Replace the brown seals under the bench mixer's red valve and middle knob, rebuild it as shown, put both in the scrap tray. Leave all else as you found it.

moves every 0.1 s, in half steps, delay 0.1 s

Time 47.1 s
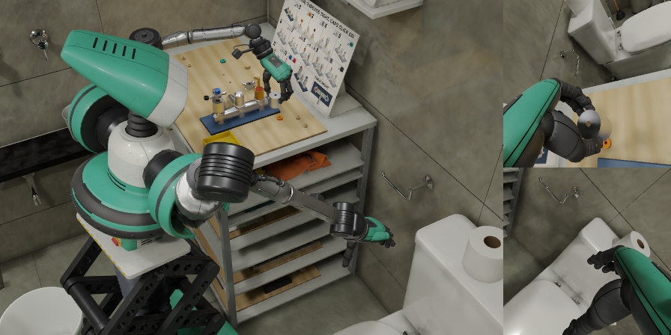C542 R556777484500600500578499563096t515488623i521606624m504606625r487607622l472604602e480674444 L509773640499600500421499561035t515481624i524431625m506432625r490457556l478458551e411724639

L514564475t501482496i499510498e512526497
L505550492e504522498
L500536498t501487498i499507498m500505498e502516500
L500520500
hold
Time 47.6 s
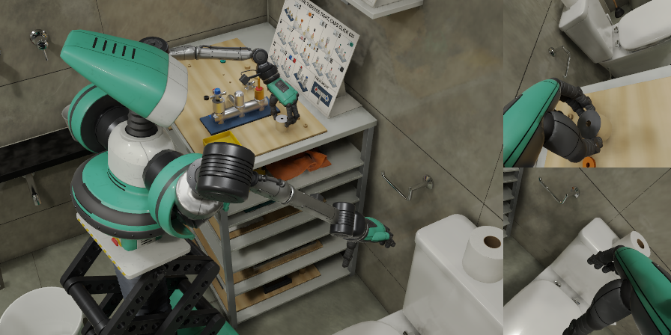C542 R556777484500600500578499563096t515488623i521606624m504606625r487607622l472604602e480674444 L513790634499600500421499561034t515481624i524431626m506432625r490457556l478458551e415730639

Lt501486498
Lt501487498i499507499m500505499
Lt501490498i499505499m500504499
Lt500497500i500502500m500501500
Lt500501500i500499500m500499500
Lt500501500
L498498500t500501500i500498500m500498500
L498488500t500502500i500497500m500497500
L500474500t500504500i500494500m500493500r500501501l500501501
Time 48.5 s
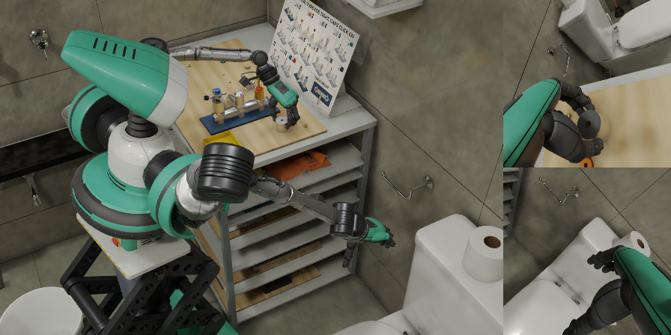C542 R556778484500600500578499563096t515488623i521606624m504606625r487607622l472604602e480675444 L513790634499600500421499561039t515484625i524429626m506430625r490457556l478458551e414730639

L500468500t500502500r500503503l500500503
L498464500t500499500i500496500m500496500r500502506l501502505
L495450510500502500500m500498500r500500505l501501503
L485436521500506500500r500500503l501502503e492474501
L474428538500510500500r500500502l501501503e490472501
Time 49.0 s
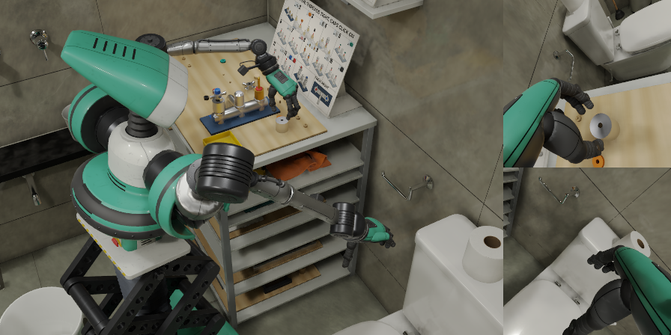C542 R556777484500600500578499563096t515488623i521606624m504606625r487607622l472604602e480675444 L512779635499600500422500562047t515485625i524423626m506423625r490459562l478460556e414727639

L467428550500512500500r500500502e490476501
L463430554500512500500r500500502l500500502
L464432556500514500500r500500502
L458448565500518502500r500500502
L454474571500518502500
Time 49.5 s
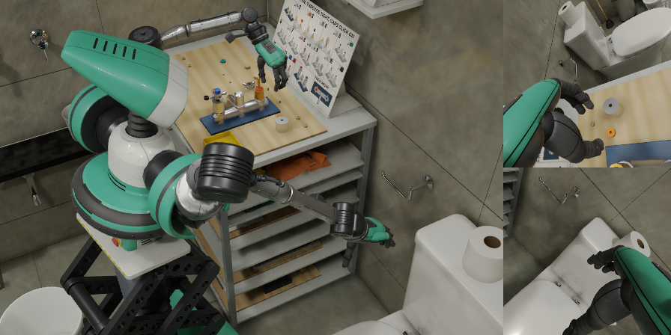C542 R556777484500600500578499563096t515488623i521606624m504606625r487607622l472604602e480675444 L502761649500600500430500571047t515484625i524423626m506423625r490460565l478461559e411721639

L458516563500516502500
L467550548500512502500e506518500
L482570527500506502500e500524502
L493572510e498528504
L498564502e496524502
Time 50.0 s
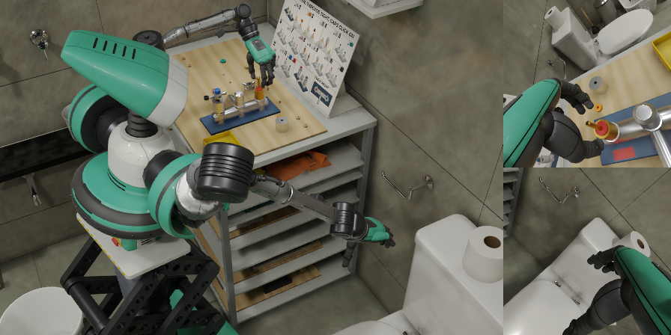C542 R556777484500600500578499563096t515488623i521606624m504606625r487607622l472604602e480675444 L494770662499600500438500578047t515484625i524423626m506423625r490460566l478461559e413724639

L500546500
L500524498
L500508498
hold
hold
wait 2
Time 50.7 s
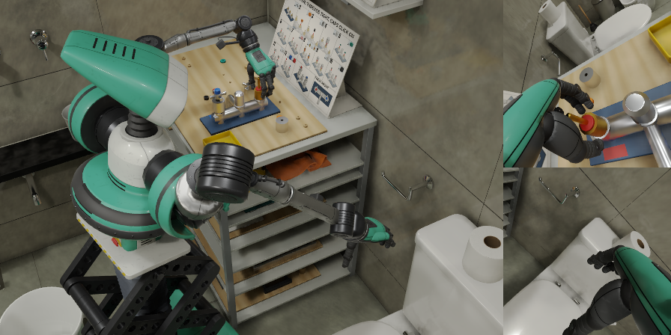C542 R556777484500600500578499563096t515488623i521606624m504606625r487607622l472604602e480675444 L494778662499600500438499578047t515484625i524423626m506423625r490460566l478461559e412729640

L500498500
hold
L500498500
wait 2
Lt500495500i500506500m500505500
hold
L500500498t500495500i500506500m500505500
Lt500495500i500506500m500505500
L500500500t500495500i500506500m500505500
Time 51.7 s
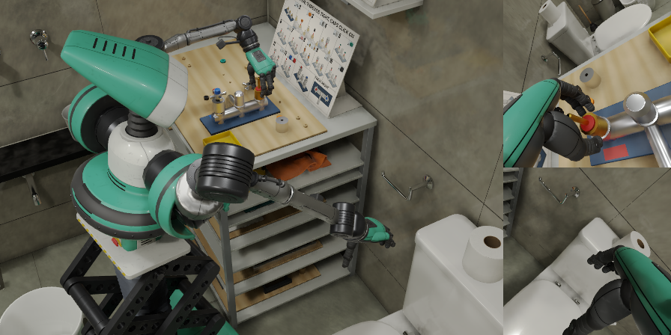C542 R556777484500600500578499563096t515488623i521606624m504606625r487607622l472604602e480675444 L494778662499600500438499578037t515480625i524429626m506428625r490460566l478461559e412728640

Lt500495500i500506500m500505500
Lt500501500i500506500m500505500
Li499501500m500505500
Lt500496499i499503499m500501500
Lt501482496i499508498m500504498r500500498l500500499
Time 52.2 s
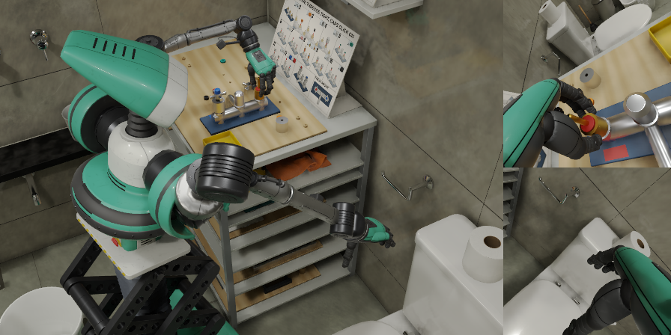C542 R556777484500600500578499563096t515488623i521606624m504606625r487607622l472604602e480675444 L494778662499600500438499578029t515478625i524435626m506435626r490460566l478461559e412729639

Lt502473492i498513496m500509496r500500497l501500497
Lt502473492i498513496m500510496r500500497
Li498514495m500511495r500500497l501499497
Lr500500497
Lr500500497l500500498
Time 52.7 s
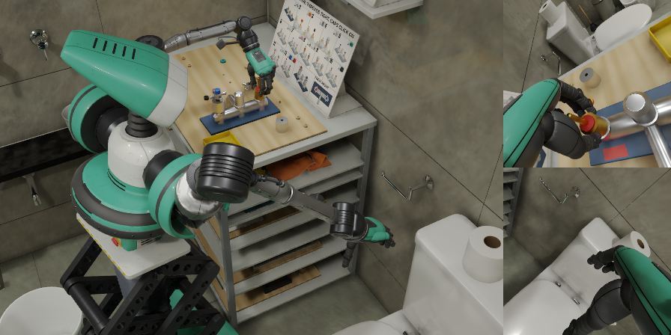C542 R556777484500600500578499563096t515488623i521606624m504606625r487607622l472604602e480675444 L494778662499600500438499578025t515475624i525436626m506435625r490460562l479460556e412729639

Lt502471490i497515495m499512495r500500497l500500498
Lt503468488i497516494m499513494l500499498
Lt503465487i496518494m499515494r500499497l500499498
Ll500499498
hold
Lr500499499l500499499
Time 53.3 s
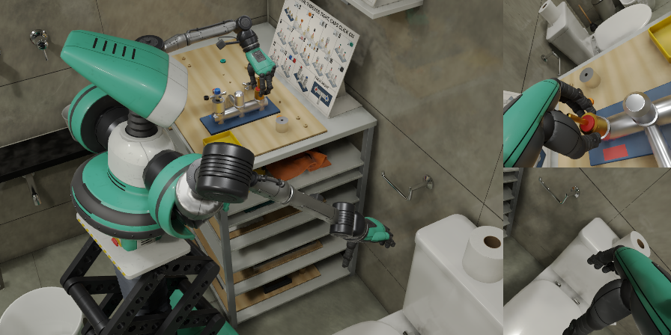C542 R556777484500600500578499563096t515488623i521606624m504606625r487607622l472604602e480675444 L494778662499600500438499578024t515474624i523436626m506436625r490459557l478459552e412729640

hold
hold
Li498519493r500499499
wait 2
L500498500500494500500
L500498500500480498500
L500500500500470498500
L500500500500468500500t504469488i496516494m500513494r499499500
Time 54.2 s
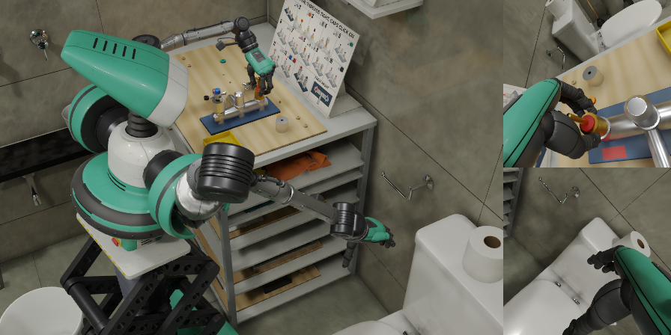C542 R556777484500600500578499563096t515488623i521606624m504606625r487607622l472604602e480675444 L494778662500600500430500572023t514474624i525436626m506436625r490458556l478458551e409728640

L500498500500468500500t504475492i496513496m500510496
L502500500500466500500t505475492
L500500500500466500500
L500500500500468500500t505473491i498514495e466486502
L500500500500468500500t504475492
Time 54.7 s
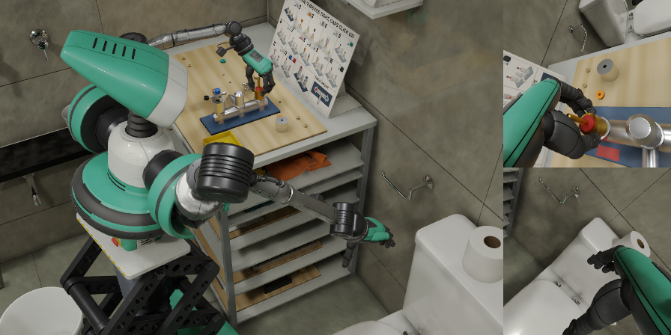C542 R556777484500600500578499563096t515488623i521606624m504606625r487607622l472604602e480675444 L494778662499600500412499547024t514475624i524436626m506435625r489457556l478458551e399727643

L500500498500468500500
L500500500500456500500
L500500500500434500500t505473491m500511495
L500500500502420500500t506470489i496515494m499513494
L500500500500418500500t506468488i496516494e482460495
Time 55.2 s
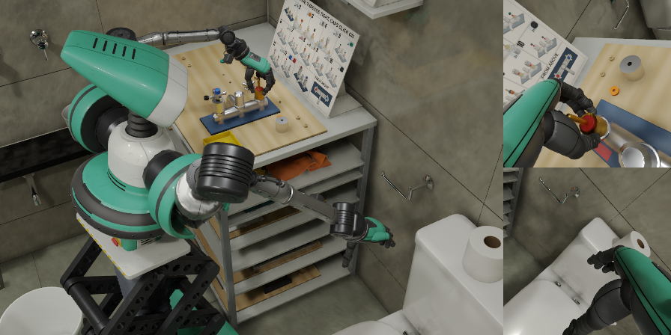C542 R556777484500600500578499563096t515488623i521606624m504606625r487607622l472604602e480675444 L494778662499600500400499502024t514474624i525436626m506435625r489457556l478458551e391723643

L500500500500418500500t506465486i496518493m500515493
Re500500500 L500500500500414500500t506466487e510482495
L500500500500408500500
L500500500500404502500
L500500500502400502500
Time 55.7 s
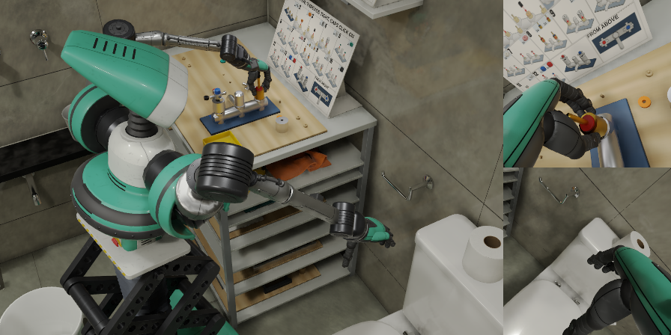C542 R556777484500600500578499563096t515488623i521606624m504606625r487607622l472604602e479675444 L494778662500600499430500429024t515474624i524436625m506435625r489457556l478458551e391716642

L500500500502398502500e583480483
L500500500500396502500
L500500500500396502500
L500500500500398502500e596506468
L500500500500420502500
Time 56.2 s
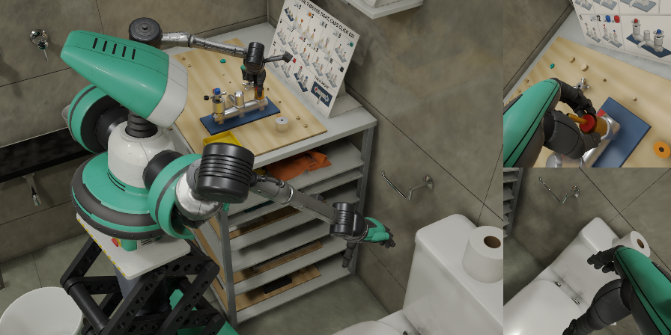C542 R556777484500600500578499563096t515488623i521606624m504606625r487607622l472604602e480675444 L494778662501600500518500402024t515474624i523436625m506435625r489457556l478458551e411713637

L502500500500460502500
hold
L500500500
hold
Lt503482495i499510497m499508497
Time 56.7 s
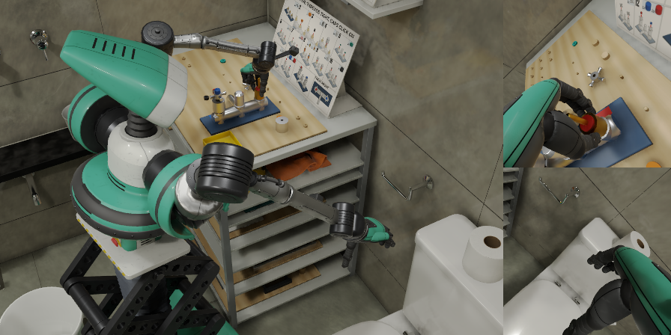C542 R556777484500600500578499563096t515488623i521606624m504606625r487607622l472604602e480675444 L494778662500600500543500410024t514474624i523436625m506435625r489457556l478458551e421714634

Lt499500500i500501500m500501500
Lt500501500i500499500m500499500
Lt500501500i499498500m501498500
Lt500501500i499498500m500498500
L500500500t500502500i500497500m500498500
L500500500500524500500t501503500i500497500m500497500
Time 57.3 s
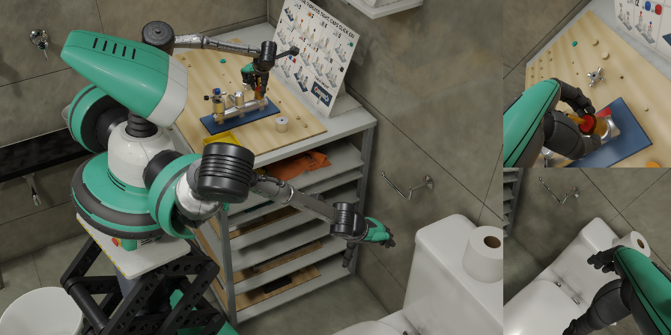C542 R556777484500600500578499563096t515488623i521606624m504606625r487607622l472604602e480675444 L494778662500600500543500410030t514477625i523433626m506432625r489457556l478458551e421714634

L500500500500570500500
L498498500500600500500e412488532
L498498498500610500500t500499500m500501500r500500503l500500503
L500498498500612500500t500498500m500501500r500502506l501502505e403510522
L500500498498612500500t500497500r500501504l500501503
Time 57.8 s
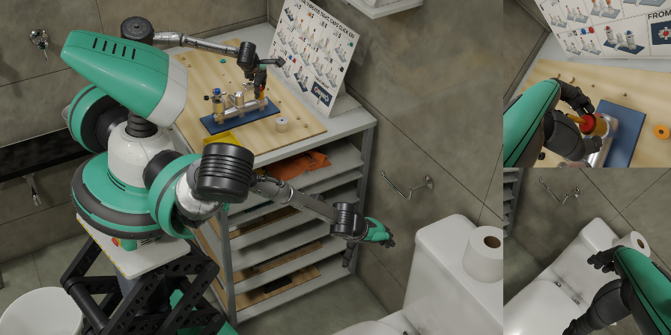C542 R556777484500600500578499563096t515488623i521606624m504606625r487607622l472604602e480675444 L494778662499600500470500405034t515479625i523430626m506430625r490457558l478458553e405713639

L500498498498604498500m500499500r500502505l501502504e425520513
L500498500500594496500l501501504
L500496502500588498500r500501503l501501503
L500498502498584498500r500500502l500500502
L500500500498582498500
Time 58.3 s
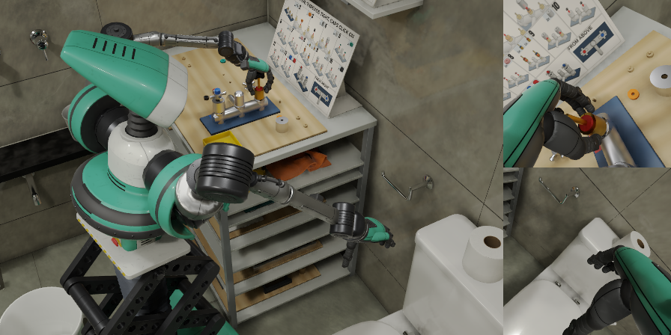C542 R556777484500600500578499563096t515488623i521606624m504606625r487607622l472604602e480675444 L494778662498600501406499466032t515477625i523430626m506430625r490460565l479461559e389719642

L500500500500584498500e520544507
L502498502500592500500e540560503
L500500502498598500500t500499500
L500502500496606500500
L500500498498602500500
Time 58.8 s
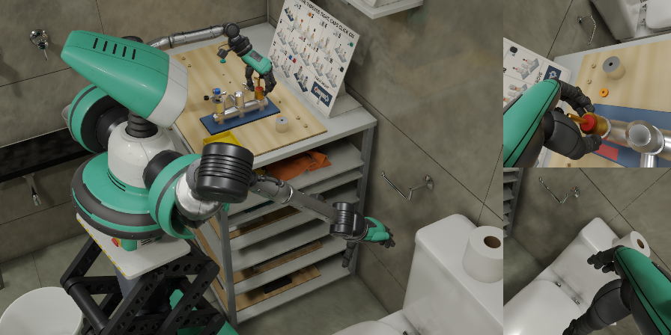C542 R556777484500600500578499563096t515488623i521606624m504606625r487607622l472604602e479675444 L494778662499600501413499549032t515477625i523430626m506430625r490460565l478461560e397730643

L500500494498566500500
hold
hold
hold
Li500504500m500503500r500500501
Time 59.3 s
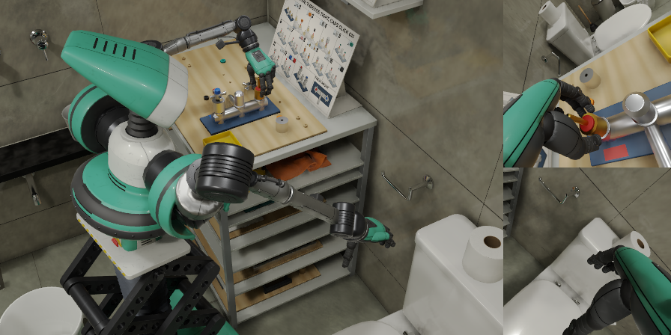C542 R556777484500600500578499563096t515488623i521606624m504606625r487607622l472604602e480675444 L494778662500600500438500579033t514477625i523430626m506430625r490460565l478461560e412733640

L502500500i500506500m500505500
Li500506500m500505500
Li500502500m500505500
Li500501499m500505500
L500500500500492500500t501493499i500505499m500502499r500500499
L498500500500456500500t501485497i499509498m500504498r500500497l501500498
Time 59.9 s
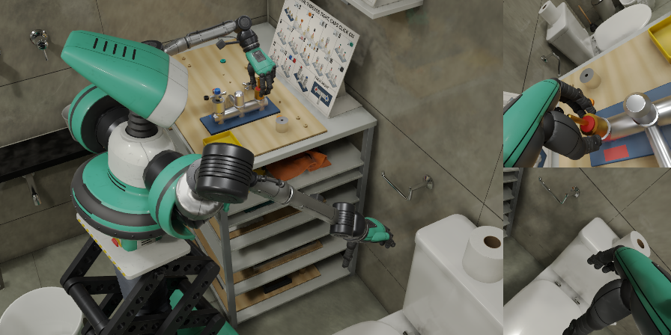C542 R556777484500600500578499563096t515488623i521606624m504606625r487607622l472604602e480675444 L494778662499600500438500579029t515478625i524434626m506435626r490460566l478461560e412733640

L498500502500418500500t502477494i499511497m499508496e401492520
L498498500500402498500r500500497l501500497
L498498500500402498500t504479494i498511496m500509496r500500497
L498498498500404498500l501500498
L500498498500408500500m500510496r500500497l501499498
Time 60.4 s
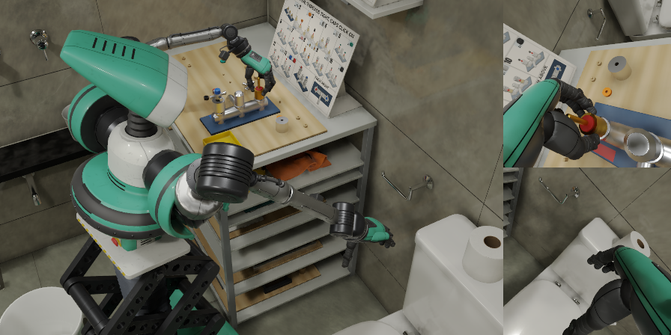C542 R556777484500600500578499563096t515488623i521606624m504606625r487607622l472604602e480675444 L494778662499600500402499521025t513475624i525436626m506435625r490460562l479461556e393730643

L498498498500410500500t506480495l500500498e484474499
L498498498502410500500r500499497l500500498
L498498498502408500500e516492499
L500500498500402500500i498512497r500499498l500499498
L500500498500394500500
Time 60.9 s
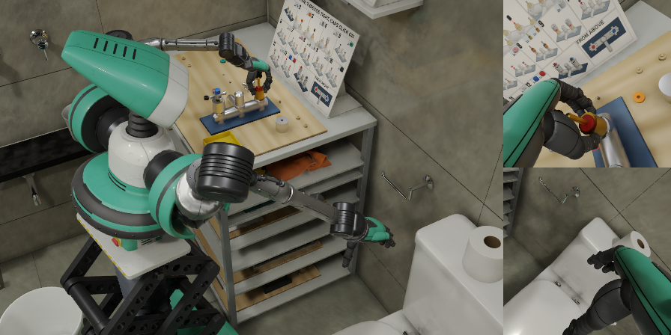C542 R556777484500600500578500563096t515488623i521606624m504606625r487607622l472604602e480675444 L494778662499600500420499440025t514475624i524435625m506434625r490459558l479460553e389726643

L500500498502390502500
L500500498502388502500i497513496r500499499l500499499e599486482
L500500498502388502500e603484473
L498498498500390502500
L498498498500422504500r500499499
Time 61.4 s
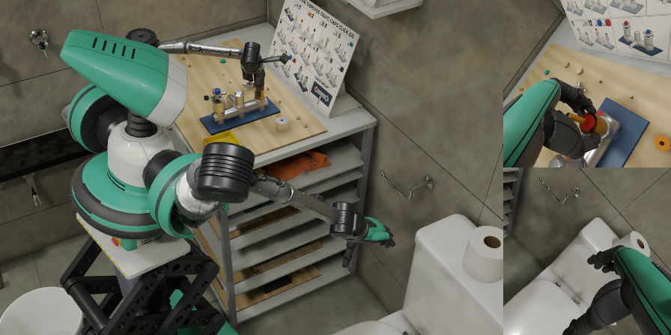C542 R556777484500600500578499563096t515488623i521606624m504606625r487607622l472604602e480674444 L493778662501600500509500400025t514475624i524435626m506434625r490458557l478459551e410723640

L500500498500466504500
hold
L498498498500498500500
hold
Lt503482495i498512496m500509496
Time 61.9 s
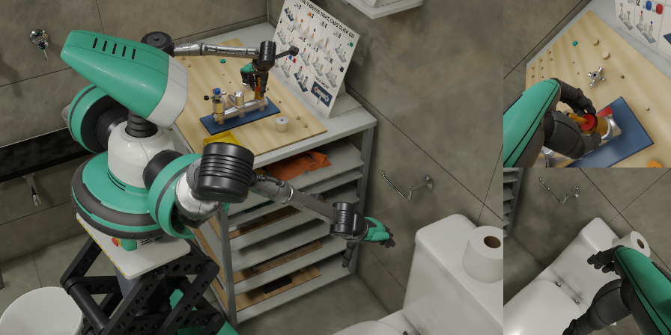C542 R556777484500600500578499563096t515488623i521606624m504606625r487607622l472604602e480675444 L493778662500600500543500410026t516475624i524435626m506435625r490457556l478459551e419724636

Lt501492499i499505499m500504499
L500500500t499500500i500499500m500499500
Lt500501500
L500500500500502500500t500501500i500499500m500498500
L502500500500534500500t500502500i500498500m500498500e475488510
L502500500500578500500t500502500i500498500m500498500
L498498498500602500500
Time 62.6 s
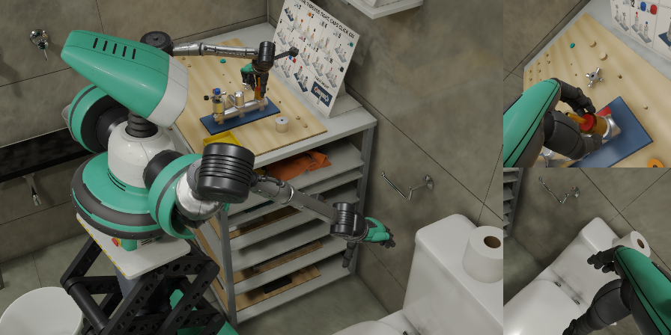C542 R556778484500600500578500563096t515488623i521606624m504606625r487607622l472604602e480674444 L494778662500600500534500406031t515478625i524432626m506432626r490457556l478459551e417723637

L498498498500610500500t501500500
L500498498498612498500t500499500e405504518
L500500498498610498500i500499500m500499500r500500501
L500498500500606498500
L500498500500598498500
